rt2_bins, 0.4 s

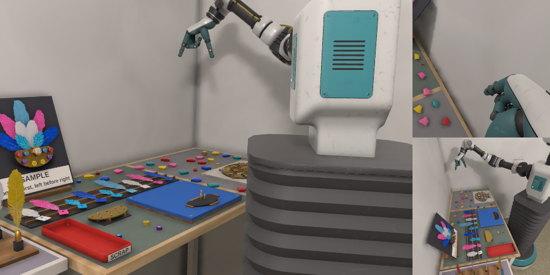R 372 -667 420, 0 0 -100, 100 0 0, 72, tips 15 -12 123, 15 106 124, 6 44 75, -10 40 66, -21 39 60. Base. Camera 161 868 391, 10 -98 -18, -99 -11 4

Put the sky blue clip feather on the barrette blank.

0 125 129 128 128 127 128 65 128 128 128 128 128 128 128 128 128 128 128 128 128 128 128 90 113 145
